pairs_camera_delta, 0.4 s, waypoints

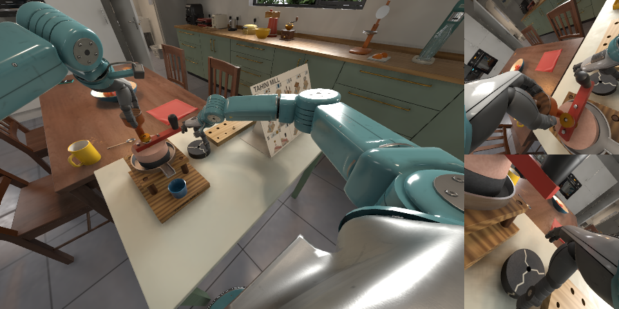R -157 -62 665, -8 65 76, -77 -52 37, 96, tips 15 -27 114, 21 120 115, 4 121 117. L -282 -109 447, -2 71 70, 35 66 -67, 46, tips 15 -14 124, 21 -74 125, 4 -75 125. Base. Camera 492, 0 -70 -71

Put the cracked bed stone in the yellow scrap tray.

R: position x=+0 y=+0 z=+0 thumb thumb_x=+0 thumb_y=+0 thumb_z=+0 index index_x=+0 index_y=+0 index_z=+0 middle middle_x=+0 middle_y=+0 middle_z=+0 | L: position x=+0 y=+5 z=+5 grip=-15 thumb thumb_x=+0 thumb_y=-13 thumb_z=-2 index index_x=+0 index_y=+8 index_z=-1 middle middle_x=+0 middle_y=+5 middle_z=-1
